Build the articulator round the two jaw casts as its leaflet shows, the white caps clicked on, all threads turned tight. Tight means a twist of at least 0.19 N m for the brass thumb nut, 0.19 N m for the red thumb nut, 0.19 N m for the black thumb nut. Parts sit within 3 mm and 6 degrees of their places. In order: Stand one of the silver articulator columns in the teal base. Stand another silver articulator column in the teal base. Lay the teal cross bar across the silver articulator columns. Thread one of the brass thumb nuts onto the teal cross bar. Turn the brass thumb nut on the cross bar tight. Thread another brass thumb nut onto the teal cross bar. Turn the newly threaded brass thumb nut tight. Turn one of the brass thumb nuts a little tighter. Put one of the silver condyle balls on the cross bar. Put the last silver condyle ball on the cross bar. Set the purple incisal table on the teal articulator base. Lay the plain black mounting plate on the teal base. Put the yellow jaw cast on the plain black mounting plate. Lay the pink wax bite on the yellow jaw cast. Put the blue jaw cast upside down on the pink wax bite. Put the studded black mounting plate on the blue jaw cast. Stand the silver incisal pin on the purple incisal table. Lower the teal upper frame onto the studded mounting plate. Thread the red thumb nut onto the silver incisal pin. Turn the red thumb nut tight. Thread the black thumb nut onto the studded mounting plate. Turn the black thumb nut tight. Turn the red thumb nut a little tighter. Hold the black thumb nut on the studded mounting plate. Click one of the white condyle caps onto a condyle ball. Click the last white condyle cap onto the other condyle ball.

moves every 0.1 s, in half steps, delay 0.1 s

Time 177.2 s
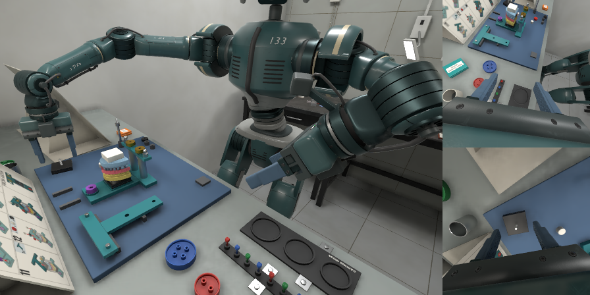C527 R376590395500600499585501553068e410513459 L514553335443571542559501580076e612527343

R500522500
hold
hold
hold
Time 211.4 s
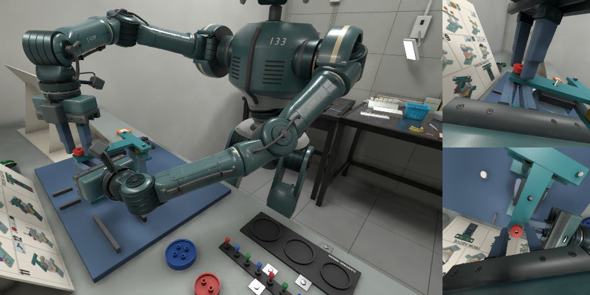C527 R415563365500600499600500506034e420501440 L413571366417505556556500583014e525553367

R500500500500384500500e498504502
R500500500500384500500
R502500498500384500500
R500502500500384500500
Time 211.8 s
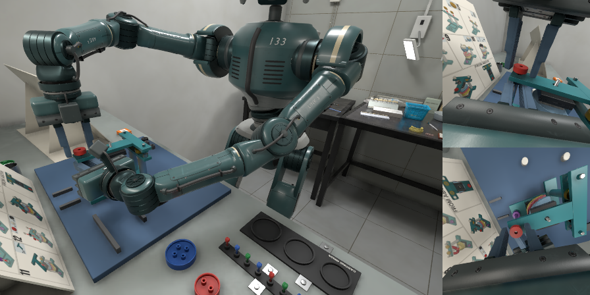C527 R415563365500600500562500578034e419503440 L413571366417504556556500583014e525553367

R500500500500384500500
R500500500500384498500
R500500500500384498500
R498500500500384500500e500500500
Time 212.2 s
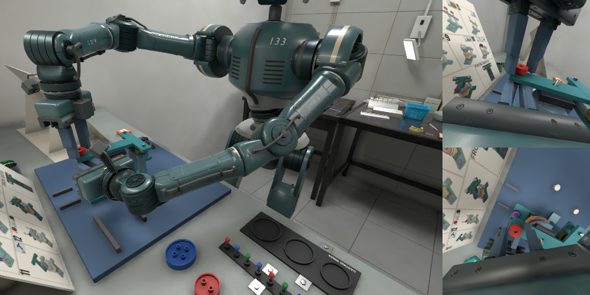C527 R415563365501600499483501598034e419505440 L413571366417504556556500583014e525553367

R500500500500384500500
R502500498500384500500
R500502500500384500500
R500500500500410500500
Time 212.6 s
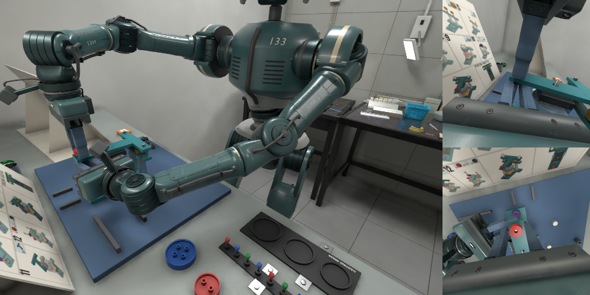C527 R415564365501600499415501553034e419506440 L413571366417505556556500583014e525553367

R498500500500454500500
R500500500
hold
hold
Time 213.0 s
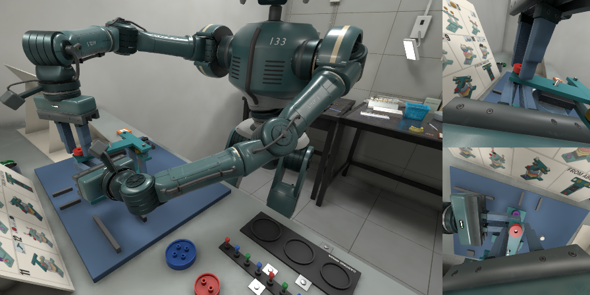C527 R415563365501600499403501525034e418506440 L413571366417504556556500583014e525553367

R500500500500500500466
hold
hold
hold
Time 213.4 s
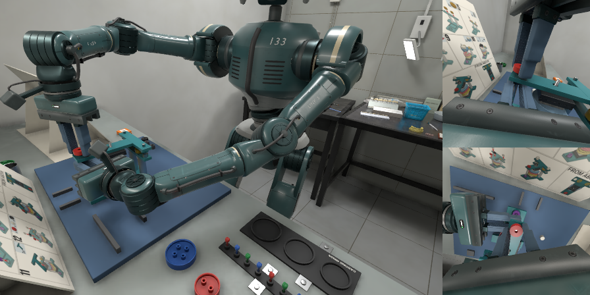C527 R415563365500600499403501525025e418506440 L413571366417504556556500583014e525553367

hold
hold
R500500500500526500500
R500500500500570500500
R500500500500602500500
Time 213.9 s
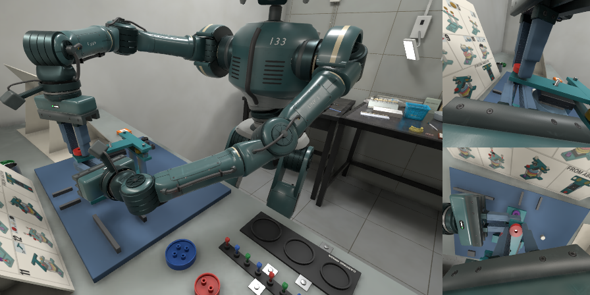C527 R415563365500600499407501537024e418506440 L413571366417504556556500583014e525553367

R500500500500614500500e502488498
R498500500500616500500
R498500500500616500500
R498500500500616500500
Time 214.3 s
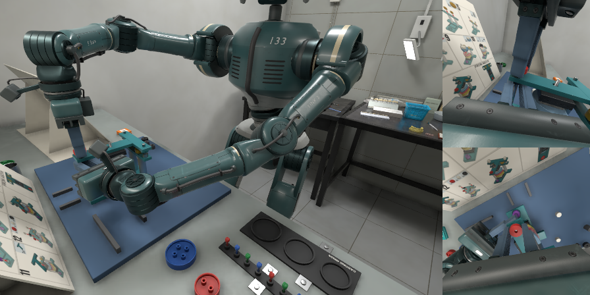C527 R416563365501600499464501593024e419504440 L413571366417505556556500583014e525553367

R498500500502616500500
R498500500502616500500
R498500500502616502500e506486497
R500500502500616502500
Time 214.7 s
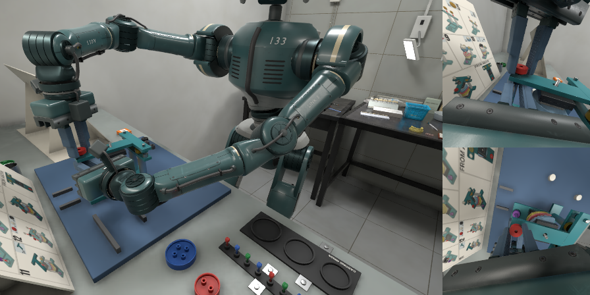C527 R415564364501600499545500589024e419503440 L413571366417505556556500583014e525553367

R500500502500618500500
R500500502500618500500
R500500500502616500500
R500500500502614500500
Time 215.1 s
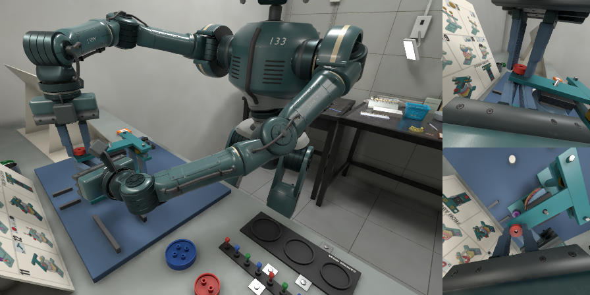C527 R415564365500600499597500525024e420501440 L413571366417505556556500583014e525553367

R500500500500616500500e506484497
R500500502500616500500
R502500502502616500500
R500500500502616500500
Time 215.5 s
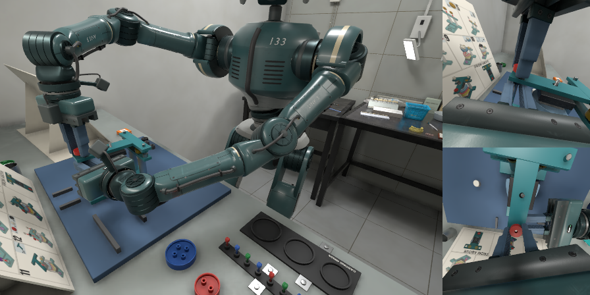C527 R415564365501600499584499445024e421499439 L413571366417504556556501583014e525553367

R500500500502616500500
R500500502500616500500
R502500502500616500500
R502500502502616500500e510482495
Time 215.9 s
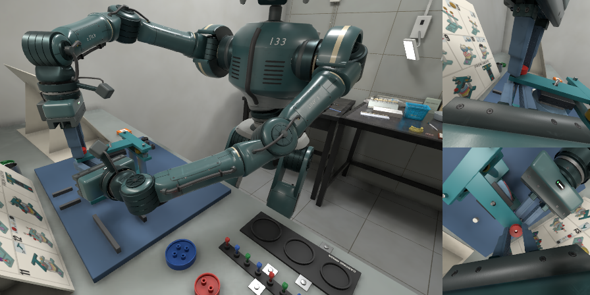C527 R415564365501600499514499401024e421497439 L413571366417504556556500583014e525553367

R502500500502616500500
R502500500502616500500
R500500500502616500500
R500500500500614500500
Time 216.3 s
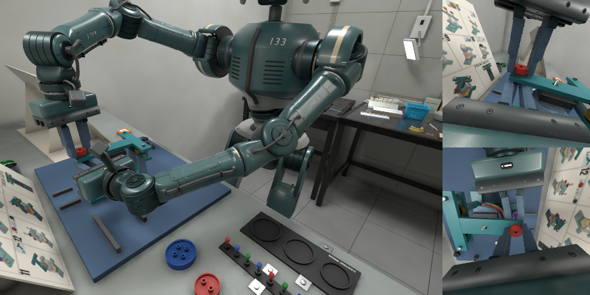C527 R415564365500600499436500424024e423494438 L413571366417504556556500583014e525553367

R500500500500616500500
R500500500500592500500
R500500500500546500500
hold
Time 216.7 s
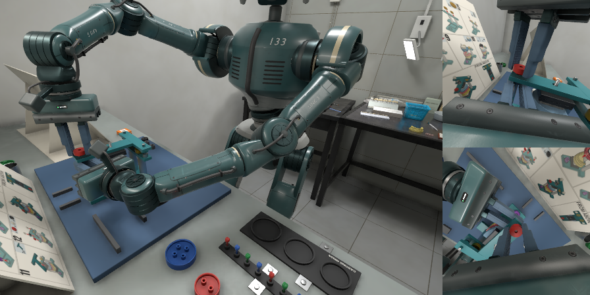C527 R415564365500600499401500484024e424491438 L413571366417505556556500583014e525553367

hold
R500500500500500500510
hold
hold
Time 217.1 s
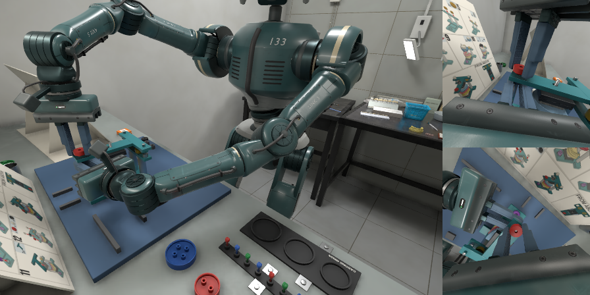C527 R415564365500600499401500486033e424491438 L413571366417505556556500583014e525553367

hold
R500500500500492500500
R500500500500454500500
R500500500502412500500
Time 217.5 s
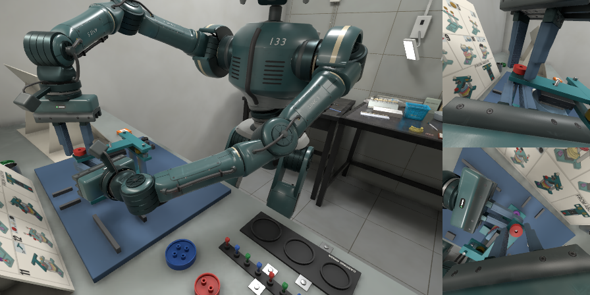C527 R415564365500600499402500480034e424492438 L413571366417505556556500583014e525553367

R500500500502388500500
R500500500500384500500e494508503
R500500500498384500500
R500500500500384500500
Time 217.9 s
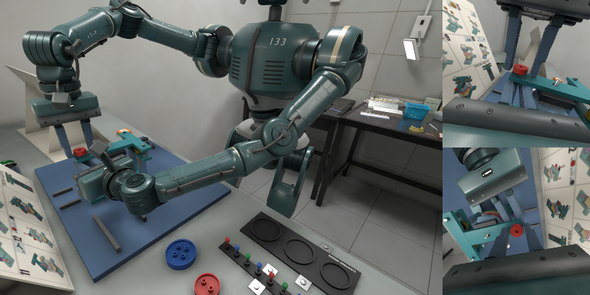C527 R415563365500600499445500416034e423494438 L413571366417505556556500583014e525553367

R500502500500384500500
R500500498500384500500
R500500500500384500500
R500500500500384500500
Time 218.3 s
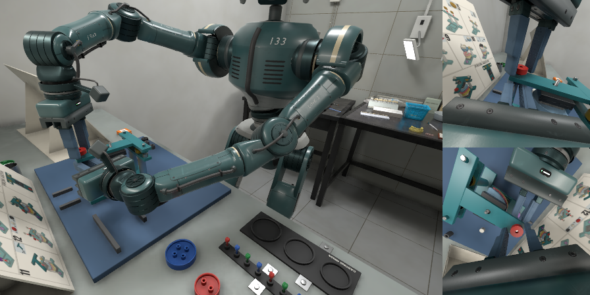C527 R416564365500600499526499403034e421498439 L413571366417505556556500583014e525553367

R500500500500384500500
R500502500500384500500
R500502500500384500500e498506500
R500500500500384500500
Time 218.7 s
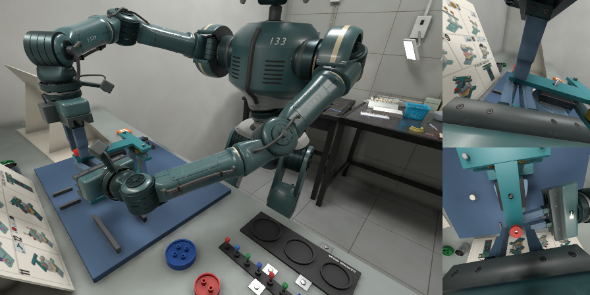C527 R415564365500600499589500455034e420500439 L413571366417505556556500583014e525553367

R500500498500384500500
R500500500500386500500
R500500500500386500500
R500500500500384500500
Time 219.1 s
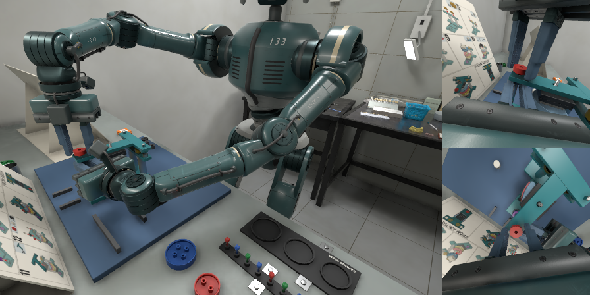C527 R416564365500600499593500536034e420502440 L413571366417505556556500583014e525553367

R500502500500384500500
R500500500500384500500e498504500
R500500498500384500500
R500500498500384500500
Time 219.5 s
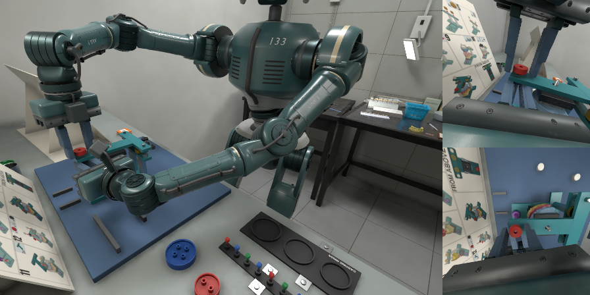C527 R415564365500600499535501594034e419503440 L413571366417505556556500583014e525553367

R500502500500384500500
R500500500500384500500
R500500500502384500500
R500500500500384500500
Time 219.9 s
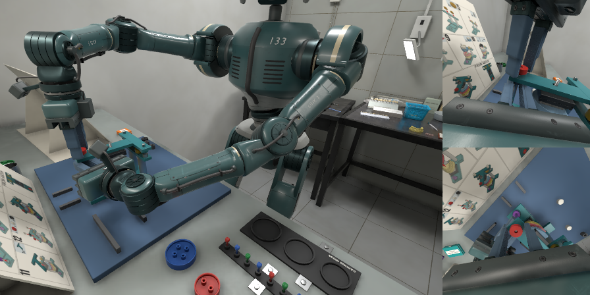C527 R416564364500600499453501588034e419506440 L413571366417505556556500583014e525553367

R500500500500384500500e500500500
R500500500500392500500
R500500498500432500500
R500502500500474500500
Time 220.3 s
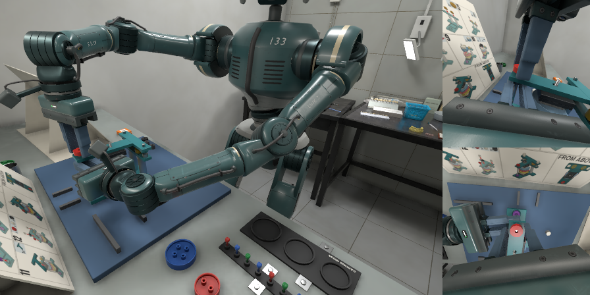C527 R416563364500600499404500529034e419506440 L413571366417505556556500583014e525553367

hold
hold
R500500500500500500466
hold
